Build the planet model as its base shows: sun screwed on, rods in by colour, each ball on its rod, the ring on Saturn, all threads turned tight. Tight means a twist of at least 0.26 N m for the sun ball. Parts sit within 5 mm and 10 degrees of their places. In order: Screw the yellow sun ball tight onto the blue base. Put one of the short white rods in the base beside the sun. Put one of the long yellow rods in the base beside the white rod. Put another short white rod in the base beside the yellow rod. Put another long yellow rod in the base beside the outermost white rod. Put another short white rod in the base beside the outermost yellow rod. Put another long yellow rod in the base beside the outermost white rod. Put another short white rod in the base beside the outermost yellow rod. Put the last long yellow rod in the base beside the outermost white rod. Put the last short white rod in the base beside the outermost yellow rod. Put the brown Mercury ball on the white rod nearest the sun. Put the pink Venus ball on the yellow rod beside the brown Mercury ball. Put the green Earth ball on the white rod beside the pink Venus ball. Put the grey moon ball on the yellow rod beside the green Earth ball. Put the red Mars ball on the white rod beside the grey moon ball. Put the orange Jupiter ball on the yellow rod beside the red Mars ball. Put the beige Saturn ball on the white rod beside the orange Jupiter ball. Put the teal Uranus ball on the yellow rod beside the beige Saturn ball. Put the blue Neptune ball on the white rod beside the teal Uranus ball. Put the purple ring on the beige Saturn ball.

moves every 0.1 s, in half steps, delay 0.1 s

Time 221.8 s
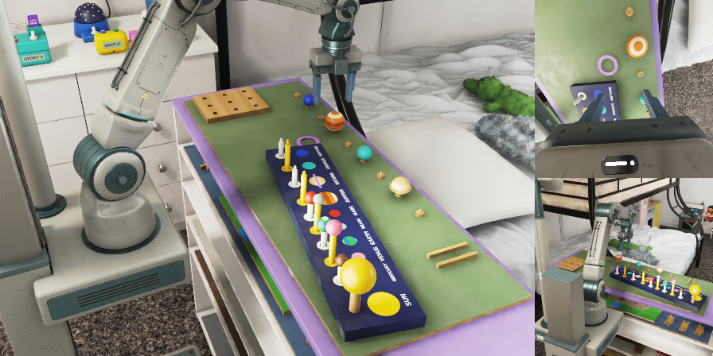C534 R535650562500600500598500522068e462570519

R519548583
R515556559
R507548529
R502534511
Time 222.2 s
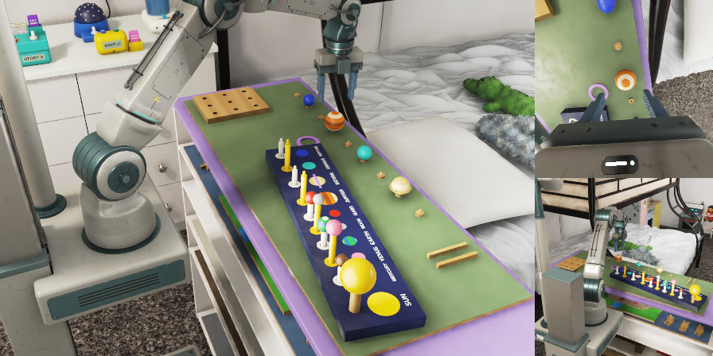C534 R539660580500600500598500522068e470582531

R500516500
hold
hold
hold
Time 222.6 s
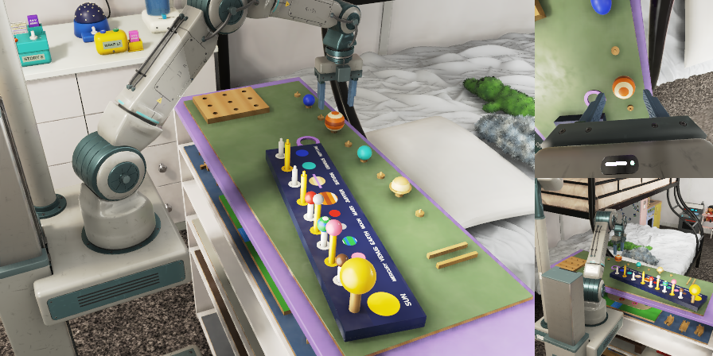C534 R540664582500600500598500522068e471583532

hold
R499508498
R499516498
R499532498
R500544500
